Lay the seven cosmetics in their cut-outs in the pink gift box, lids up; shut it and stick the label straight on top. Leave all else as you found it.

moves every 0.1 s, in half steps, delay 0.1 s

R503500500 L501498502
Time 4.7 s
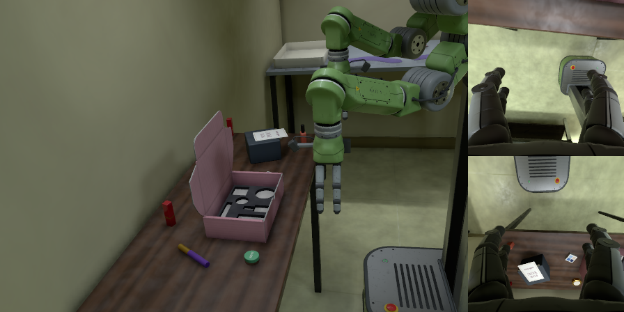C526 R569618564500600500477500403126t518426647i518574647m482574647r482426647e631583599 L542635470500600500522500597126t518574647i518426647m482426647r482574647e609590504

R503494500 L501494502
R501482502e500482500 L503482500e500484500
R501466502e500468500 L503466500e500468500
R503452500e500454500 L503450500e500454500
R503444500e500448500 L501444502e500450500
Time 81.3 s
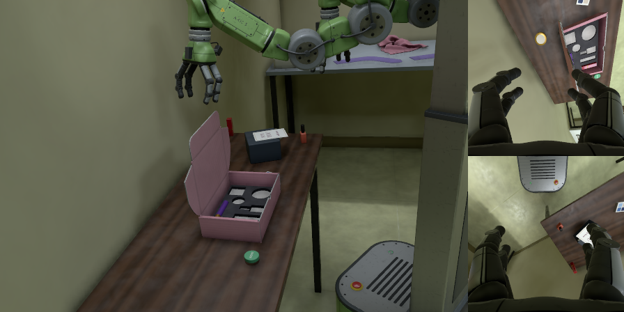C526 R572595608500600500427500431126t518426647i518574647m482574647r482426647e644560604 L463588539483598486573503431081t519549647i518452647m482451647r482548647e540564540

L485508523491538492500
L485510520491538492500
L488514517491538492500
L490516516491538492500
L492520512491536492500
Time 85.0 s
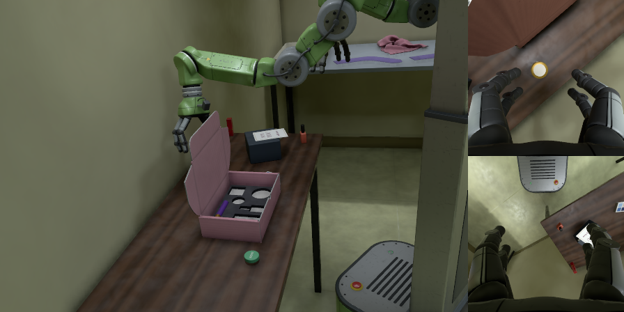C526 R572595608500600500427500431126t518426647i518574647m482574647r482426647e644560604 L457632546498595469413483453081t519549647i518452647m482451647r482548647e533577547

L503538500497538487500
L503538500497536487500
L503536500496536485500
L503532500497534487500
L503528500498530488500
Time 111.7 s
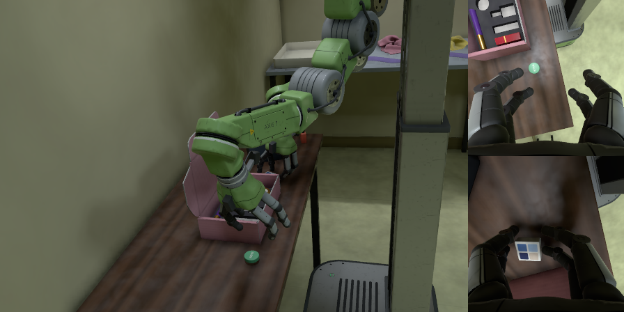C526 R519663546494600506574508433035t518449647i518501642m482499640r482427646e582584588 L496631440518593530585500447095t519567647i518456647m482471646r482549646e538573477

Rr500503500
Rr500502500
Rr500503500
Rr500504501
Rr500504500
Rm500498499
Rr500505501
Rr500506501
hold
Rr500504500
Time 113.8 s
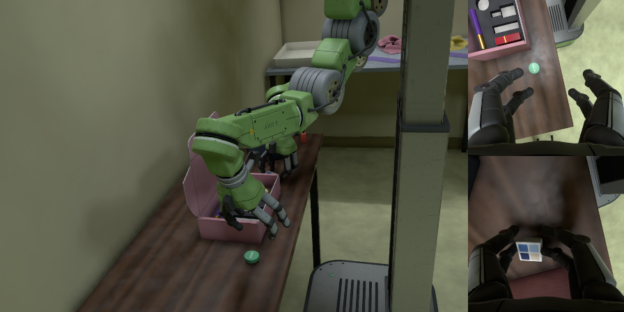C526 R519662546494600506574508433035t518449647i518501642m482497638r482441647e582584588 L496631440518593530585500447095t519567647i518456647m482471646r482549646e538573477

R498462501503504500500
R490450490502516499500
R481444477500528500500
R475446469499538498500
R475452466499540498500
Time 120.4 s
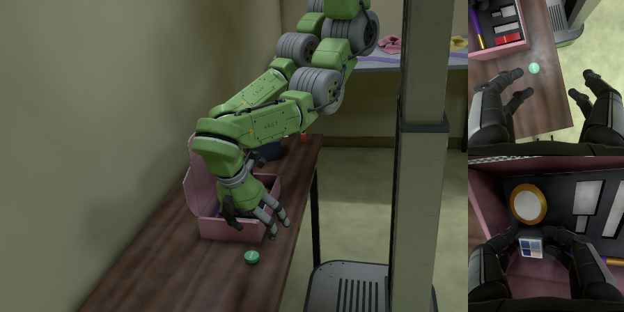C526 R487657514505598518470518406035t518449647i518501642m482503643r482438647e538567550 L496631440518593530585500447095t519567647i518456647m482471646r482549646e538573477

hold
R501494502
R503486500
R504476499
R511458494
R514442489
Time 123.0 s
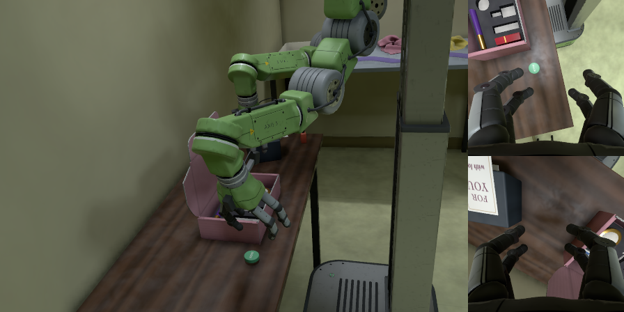C526 R501636559503599517531515406066t518459647i518541647m482541647r482458647e568575582 L496631440518593530585501447095t519567647i518456647m482471646r482549646e538573477

R493496612502460493500
R486496612502460493500
R480498612502460493500
R473498612501460494500
R468500613501460494500
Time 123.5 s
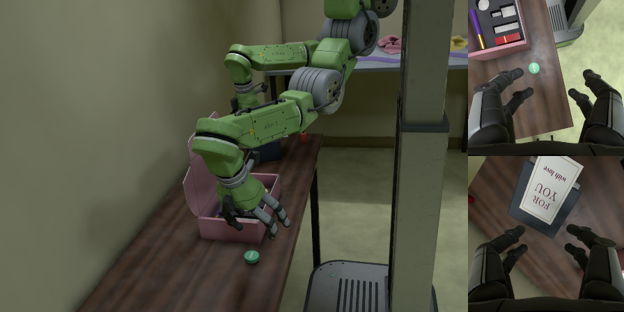C526 R497636587503598518563512423066t518459647i518541647m482541647r482458647e571573587 L496631440518593530585501447095t519567647i518456647m482471646r482549646e538573477

R468498613501460494500
R468498613501460494500
R468498613502460493500
R468500613502460493500
R469500610501460494500
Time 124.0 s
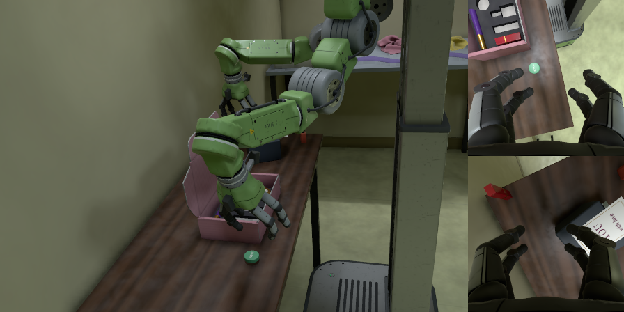C526 R488635616503598518586506450066t518459647i518541647m482541647r482458647e562571592 L496631440518593530585500447095t519567647i518456647m482471646r482549646e538573477

R469498610501460494500
R470498606501464494500
R473498600502466496500
R477498583502470496500e461478534
R483498565500476497500
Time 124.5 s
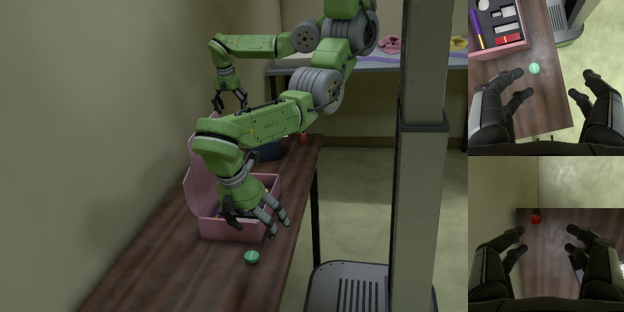C526 R481635641503598518598501479066t518459647i518541647m482541647r482458647e551567602 L496631440518593530585500447095t519567647i518456647m482471646r482549646e538573477

R488498543502484499500
R493498526502490499500
R499498514
hold
hold
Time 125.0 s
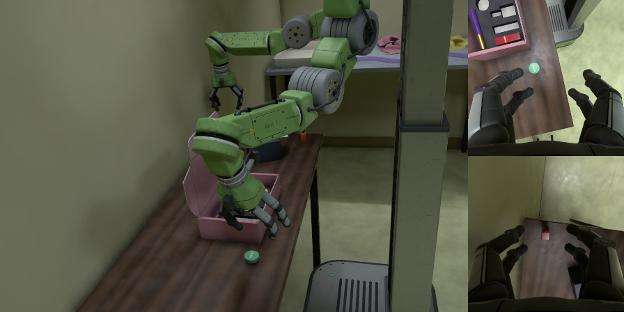C526 R479635648503598519599500487066t518459647i518541647m482541647r482458647e547565605 L496631440518594530585500447095t519567647i518456647m482471646r482549646e538573477

hold
hold
hold
R502498499
R500498497
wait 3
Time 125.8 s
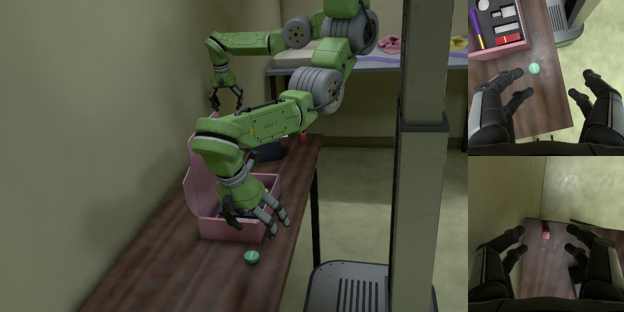C526 R478635647503598519599500487066t518459647i518541647m482541647r482458647e547565605 L496631440518594530585500447095t519567647i518456647m482471646r482549646e538573477

Rt500487500i500512500m500491500r500507500
hold
Ri500511500m500491500
Rm500494500
hold
hold
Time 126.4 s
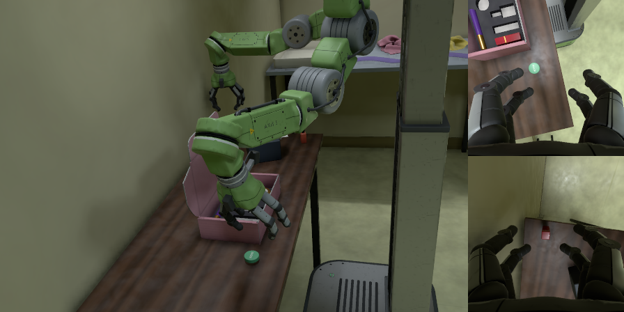C526 R478635647503598519599500487091t518446647i518553647m482531647r482465647e547565605 L496631440518594530585500447095t519567647i518456647m482471646r482549646e538573477

hold
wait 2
R503506503498502501500
R503512503498506501500
R505524503500510500500
R505534503500512500500
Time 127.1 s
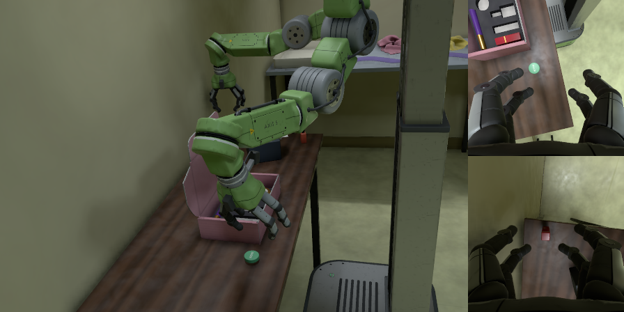C526 R479638648503598518599500483091t518446647i518554647m482529647r482465647e547566605 L496631440518594530585500447095t519567647i518456647m482471646r482549646e538573477

R505544503501514502500
R505550506501514502500
R506550508
R505544509
R503534507
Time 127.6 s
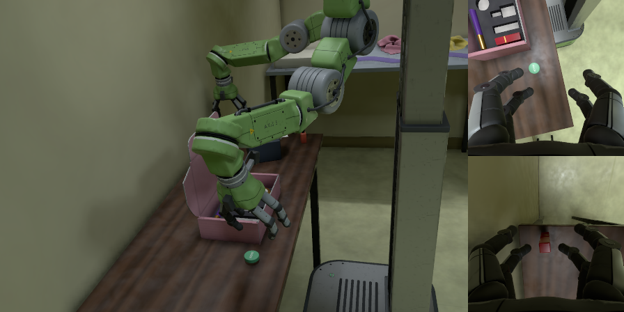C526 R480650649505598518597500475091t518446647i518554647m482529647r482465647e545569607 L496631440518594530585500447095t519567647i518456647m482471646r482549646e538573477

R502526506
R504518505
R504514502
R504508502
R503506500
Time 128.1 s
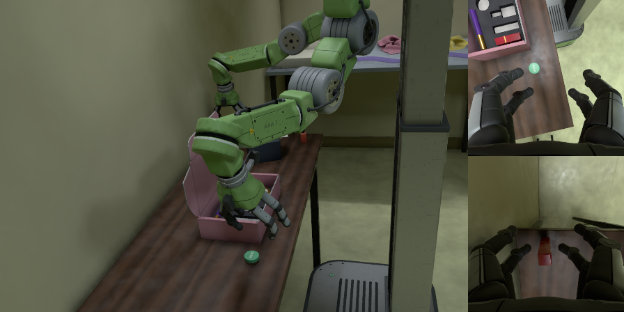C526 R480655650505598518597500475091t518446647i518554647m482529647r482465647e544570607 L496631440518594530585500447095t519567647i518456647m482471646r482549646e538573477

R501502502
hold
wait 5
Rt500495500i500504500m500495502r500507501
hold
Rm500494501r500507500
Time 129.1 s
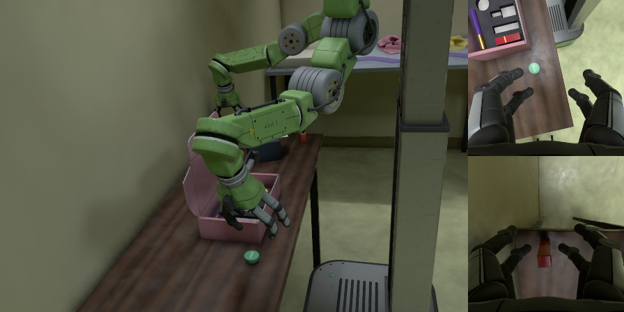C526 R480655650504598519597500475095t518444647i518555647m482528648r482468647e544570608 L496631440518594530585500447095t519567647i518456647m482471646r482549646e538573477

Rm500492500r500508500
Rm500491499r500508500
Rm500491499r500508500
Rm500491498r500508499
Rm500494499
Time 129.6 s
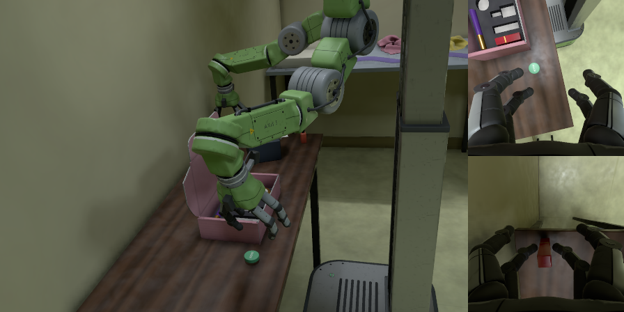C526 R480655650504598519597500475100t518441647i518557647m482516648r482479647e544570608 L496631440518594530585500447095t519567647i518456647m482471646r482549646e538573477

Rm500496499
Rm500494499r500506499
Rm500491498r500508498
Rm500491497r500510497
Rm500489496r500511496
R503496500500498500500
R503492500500494500500
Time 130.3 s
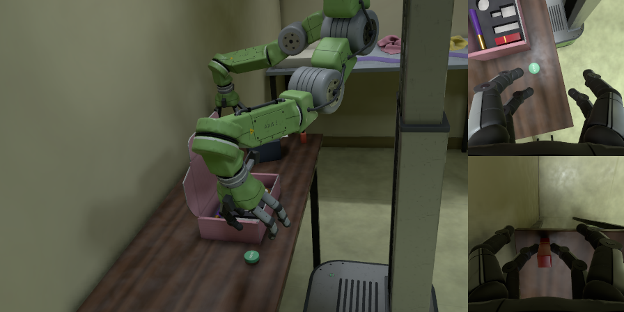C526 R480655650504598519597500475100t518441647i518557647m482513648r482482647e544570607 L496631440518594530585500447095t519567647i518456647m482471646r482549646e538573477

R502488499509494498500
R501488494519494495500
R500488490529496494500
R498490488535498492500
R497494487538500493500
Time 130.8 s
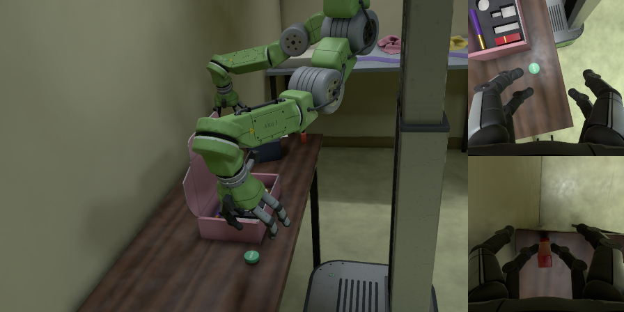C526 R480653649507594533598500480100t518441647i518557647m482513648r482482647e545571602 L496631440518594530585500447095t519567647i518456647m482471646r482549646e538573477

R499498486539500491500
R500502487539500491500
R499504486538500493500
R499508483533500494500
R499510480525500495500
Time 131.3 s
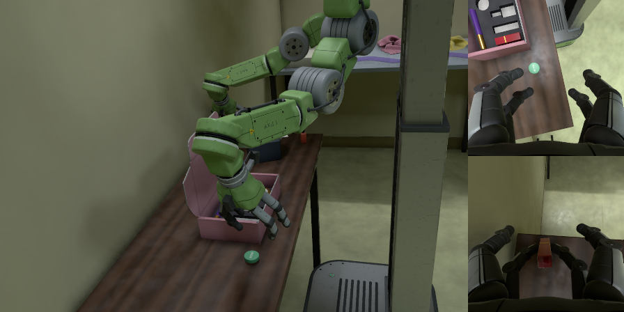C526 R479653647513577563598500479100t518441647i518557647m482513648r482482647e540573595 L496631440518594530585500447095t519567647i518456647m482471646r482549646e538573477

R499512480507500499500
R498514478491500502500
R498518481484500503500
R499520486483500504500
R500518490484500503500
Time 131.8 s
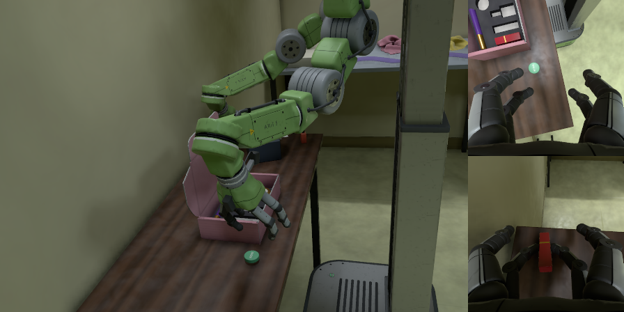C526 R478656641513576563598500479100t518441647i518557647m482513648r482482647e538573594 L496631440518593530585500447095t519567647i518456647m482471646r482549646e538573477

R501516492487500503500
R501512494490500503500
R503508497
R503502500496500501500
hold
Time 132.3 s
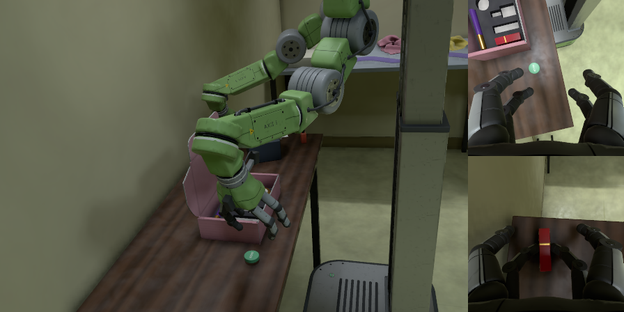C526 R477660639512582556598500479100t518441647i518557647m482513648r482482647e539574595 L496631440518593530585500447095t519567647i518456647m482471646r482549646e538573477

R501492502
R501486502
R502472499
R504460492
R511450463
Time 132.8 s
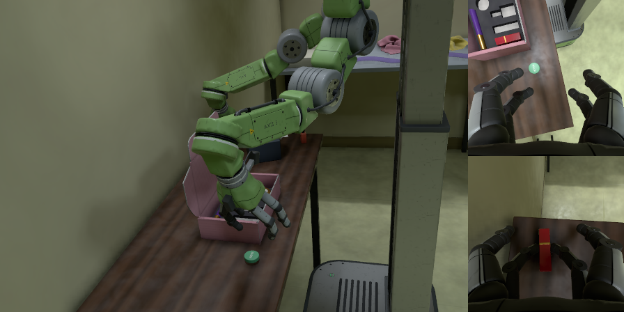C526 R477656639512582555598500480100t518441647i518557647m482513648r482482647e541573595 L496631440518593530585500447095t519567647i518456647m482471646r482549646e538573477

R519448431
R524450409
R523452399
R524454396e522482467
R523454399
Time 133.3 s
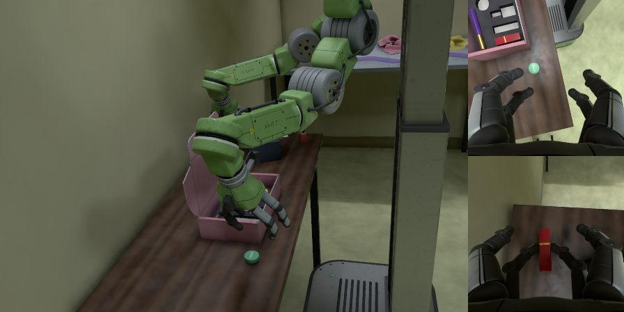C526 R482643619511582556598501480100t518441647i518557647m482513648r482482647e550571587 L496631440518593530585500447095t519567647i518456647m482471646r482549646e538573477

R522460410
R519468422
R514476445
R509484467
R506492485
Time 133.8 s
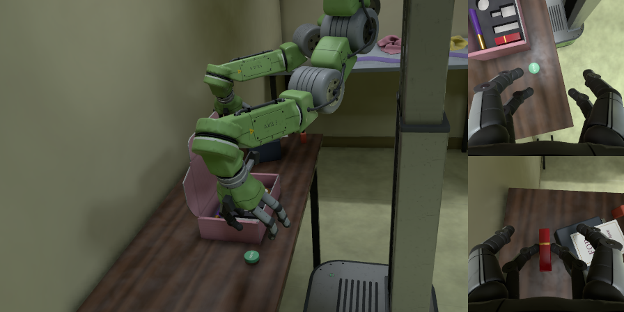C526 R486635599511582556598500480100t518441647i518557647m482513648r482482647e553568582 L496631440518593530585500447095t519567647i518456647m482471646r482549646e538573477

hold
hold
hold
hold
hold
B494504500
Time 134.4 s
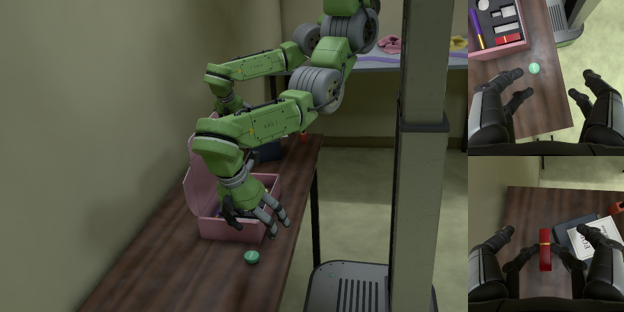C526 R486634598512582555598500479100t518441647i518557647m482513648r482482647e553568581 L496631440518593530585500447095t519567647i518456647m482471646r482549646e538573477

B484510500
B471518500
B461524500
B452529499
B446533499
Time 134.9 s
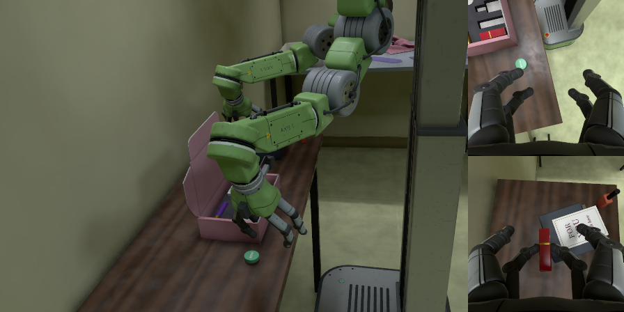C526 R498634585512583555598500479100t518441647i518557647m482513648r482482647e565568568 L508631427518594530585500447095t519567647i518456647m482471646r482549646e550573464

B444535500
B445534500
B449531500
R497502505500500500500 B455527499
B464522500
